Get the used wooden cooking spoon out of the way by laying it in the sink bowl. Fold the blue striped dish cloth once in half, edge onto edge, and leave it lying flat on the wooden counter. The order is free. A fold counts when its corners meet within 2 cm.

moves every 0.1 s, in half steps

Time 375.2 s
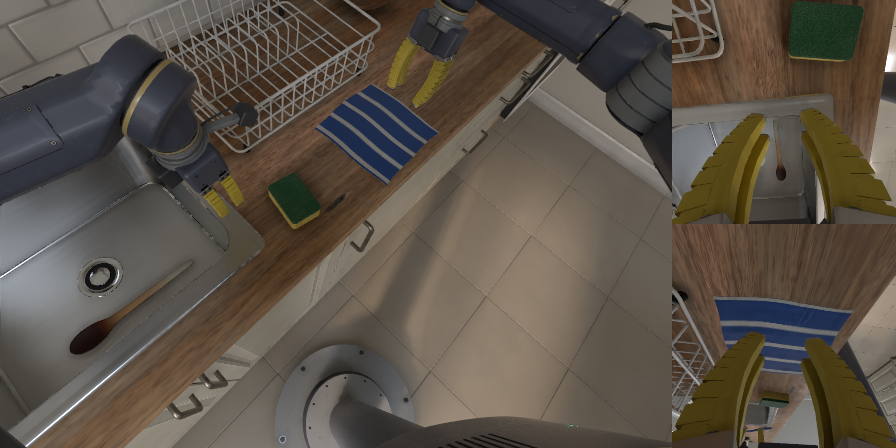C565 R554632394480595477574500433047e620571340 L468627323509599510572500431044e394576266

L593502565506498494500
L592500566508500493500
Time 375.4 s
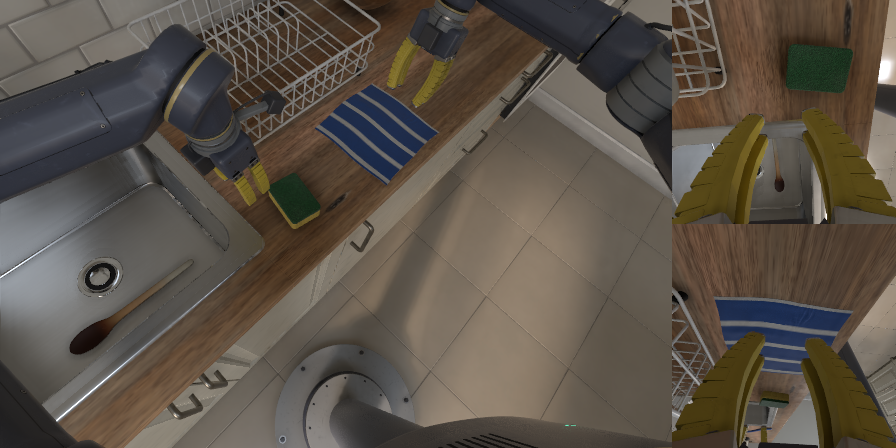C565 R555632394480595477574500433047e621571340 L477627330511599511573500432044e400579275

L594500566508500493500
L593500567506500494500
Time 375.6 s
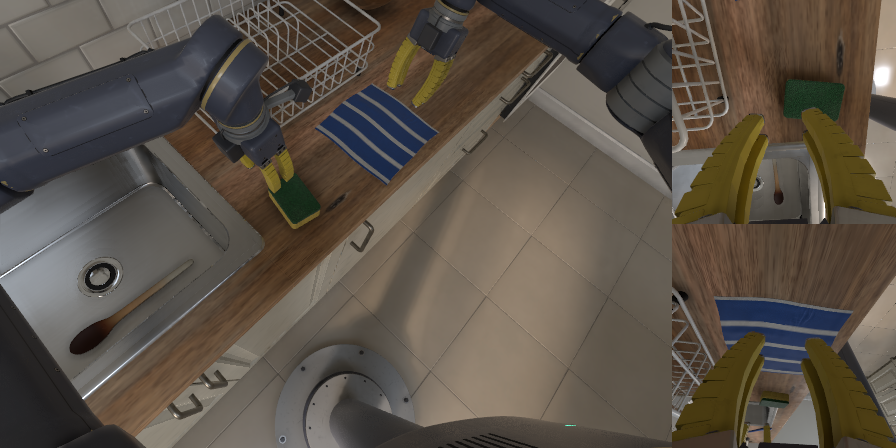C565 R554632394480595477574500433047e621571340 L487627336513598514573500431044e406581284

L593502565506498494500
L592504566508498493500
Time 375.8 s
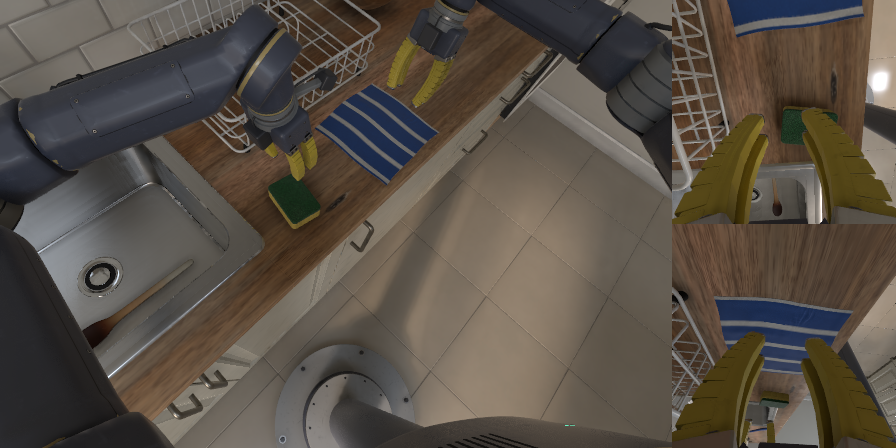C565 R555632394480595477574500433047e621571340 L497627343514598515573500432044e414582292

L593506565508498493500
L592510566506498494500
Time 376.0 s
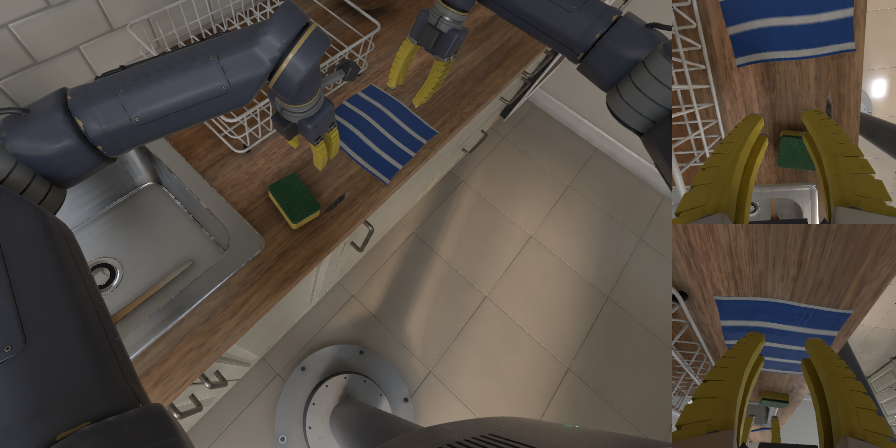C565 R554632394480595477574500433047e621571340 L506627350516597517574500432044e422584299

L592514566507500496503
L587516561507500496500
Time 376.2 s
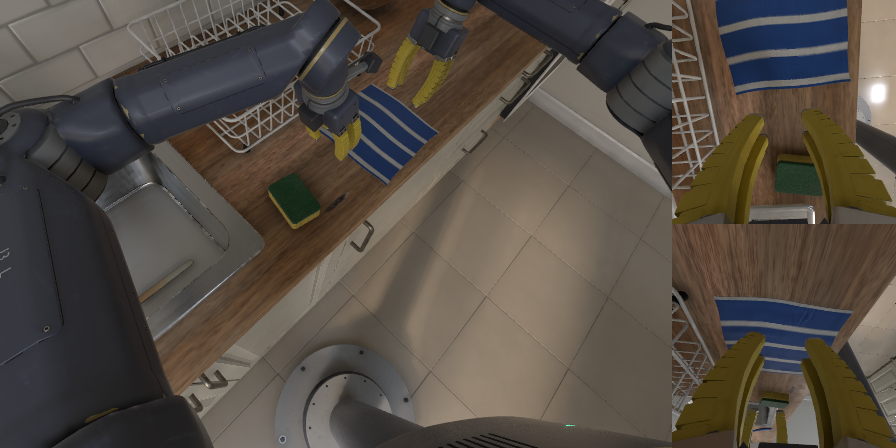C565 R555632394480595477574500433047e621571340 L514628355517597518574499433044e431586305

L581516558508500493500
L562514546
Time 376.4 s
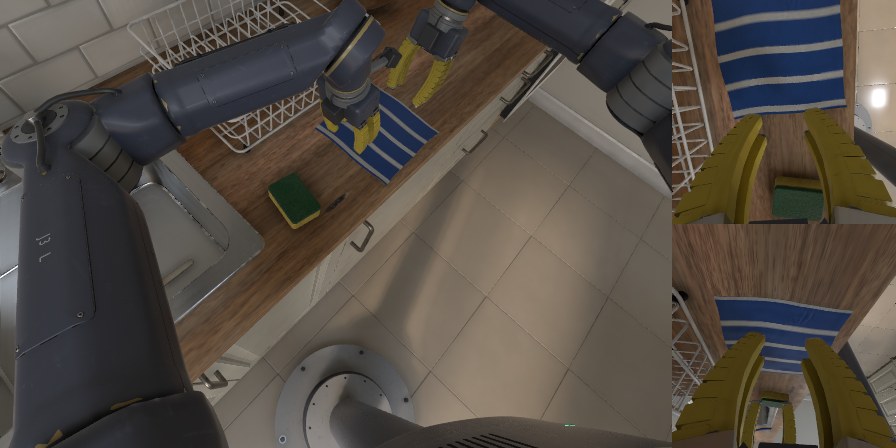C565 R555632394480595477574500433047e621571340 L525630363519596521574500433048e438587309

L542512529505498497500
L519506514
